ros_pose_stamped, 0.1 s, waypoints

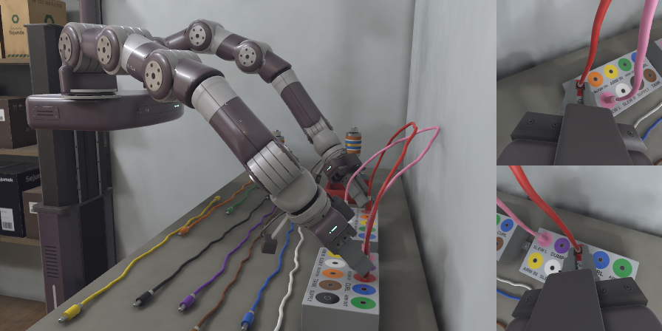R 672 -377 955, 58 33 -74, 49 -87 0, 13. L 673 13 955, 59 -42 -70, -58 -81 -1, 13. Base. Camera 678 -1088 1257, -26 94 -20, 96 27 0
right_pose: {position: {x: 0.6717, y: -0.3771, z: 0.9550}, orientation: {x: -0.903, y: -0.237, z: -0.347, w: 0.090}}
right_gripper: {position: 0.0135}
left_pose: {position: {x: 0.6733, y: 0.0131, z: 0.9547}, orientation: {x: 0.876, y: -0.284, z: 0.372, w: 0.117}}
left_gripper: {position: 0.0135}
base: {forward: 0.0000, left: 0.0000, turn_left: 0.000}

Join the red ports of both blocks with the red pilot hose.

right_pose: {position: {x: 0.6678, y: -0.3760, z: 0.9375}, orientation: {x: -0.909, y: -0.237, z: -0.331, w: 0.092}}
right_gripper: {position: 0.0001}
left_pose: {position: {x: 0.6671, y: 0.0132, z: 0.9373}, orientation: {x: 0.882, y: -0.285, z: 0.359, w: 0.110}}
left_gripper: {position: 0.0000}
base: {forward: -0.0002, left: -0.0003, turn_left: 0.000}
